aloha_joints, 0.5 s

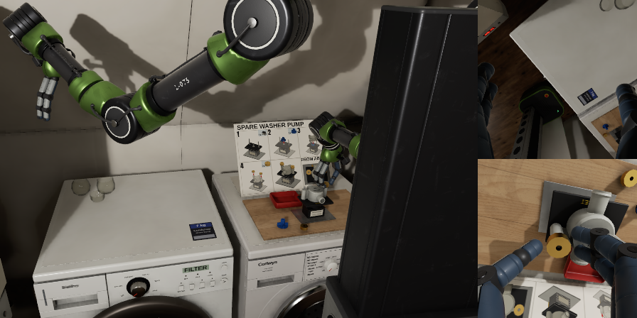R joints -12 26 64 -36 -82 -99, 634 -153 136, -2 6 -100, -41 91 7, 32, tips 0 -25 145, 12 23 146, -12 25 147. L joints 54 49 77 49 -112 114, 517 680 467, 10 2 -99, 81 -58 7, 126, tips 0 75 145, 12 -74 147, -12 -74 147. Torso joints 837. Base. Camera -576 375 772, 91 -15 -40, -15 -99 3
[0.950, 0.861, 1.346, 0.852, -1.956, 1.990, 1.00, 0.000, 0.075, 0.145, 0.012, -0.074, 0.147, -0.012, -0.074, 0.147, -0.217, 0.448, 1.109, -0.620, -1.427, -1.727, 0.25, 0.000, -0.025, 0.145, 0.012, 0.023, 0.146, -0.012, 0.025, 0.147, 0.837, 0.000, 0.000, 0.000]

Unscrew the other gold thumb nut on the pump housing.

[0.951, 0.860, 1.350, 0.853, -1.958, 1.991, 1.00, 0.000, 0.075, 0.145, 0.012, -0.074, 0.147, -0.012, -0.074, 0.147, -0.174, 0.714, 0.657, -0.305, -1.934, -0.515, 0.28, 0.000, -0.027, 0.145, 0.012, 0.025, 0.146, -0.012, 0.026, 0.147, 0.837, 0.000, 0.000, 0.000]
